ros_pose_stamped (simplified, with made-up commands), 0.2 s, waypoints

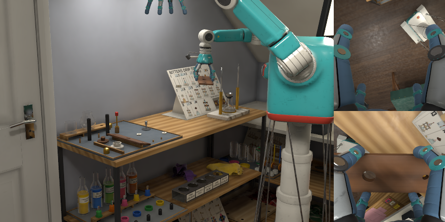R 490 -397 1115, 4 1 -100, -46 -89 -3, 101, tips 0 -55 124, 54 0 123, 0 59 123, -57 0 123. L 505 238 1464, 0 0 -100, 0 -100 0, 126, tips 0 73 123, 73 0 123, 0 -73 123, -73 0 123. Base. Camera 19 1839 1493, 28 -93 -24, -96 -29 0
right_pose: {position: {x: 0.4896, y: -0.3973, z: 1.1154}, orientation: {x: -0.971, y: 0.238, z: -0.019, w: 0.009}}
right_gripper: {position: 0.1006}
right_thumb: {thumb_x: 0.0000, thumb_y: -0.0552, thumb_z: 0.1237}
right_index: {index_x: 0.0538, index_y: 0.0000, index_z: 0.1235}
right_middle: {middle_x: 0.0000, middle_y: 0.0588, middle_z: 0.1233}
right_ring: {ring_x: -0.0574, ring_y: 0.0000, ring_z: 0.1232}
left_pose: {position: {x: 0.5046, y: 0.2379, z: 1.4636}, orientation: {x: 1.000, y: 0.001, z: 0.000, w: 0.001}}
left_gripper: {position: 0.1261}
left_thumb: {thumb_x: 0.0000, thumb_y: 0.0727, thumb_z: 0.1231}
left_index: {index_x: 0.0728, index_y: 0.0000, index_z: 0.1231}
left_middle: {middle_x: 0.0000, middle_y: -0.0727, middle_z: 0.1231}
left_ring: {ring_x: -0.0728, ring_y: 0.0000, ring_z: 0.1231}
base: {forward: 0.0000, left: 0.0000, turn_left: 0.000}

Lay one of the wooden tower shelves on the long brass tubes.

right_pose: {position: {x: 0.4761, y: -0.4282, z: 1.1591}, orientation: {x: -0.956, y: 0.293, z: -0.015, w: 0.006}}
right_gripper: {position: 0.0861}
right_thumb: {thumb_x: 0.0000, thumb_y: -0.0422, thumb_z: 0.1239}
right_index: {index_x: 0.0298, index_y: 0.0010, index_z: 0.1225}
right_middle: {middle_x: 0.0000, middle_y: 0.0329, middle_z: 0.1230}
right_ring: {ring_x: -0.0324, ring_y: 0.0010, ring_z: 0.1222}
left_pose: {position: {x: 0.5044, y: 0.2380, z: 1.4637}, orientation: {x: 1.000, y: 0.001, z: 0.000, w: 0.001}}
left_middle: {middle_x: 0.0000, middle_y: -0.0728, middle_z: 0.1231}
base: {forward: -0.0001, left: 0.0000, turn_left: 0.000}
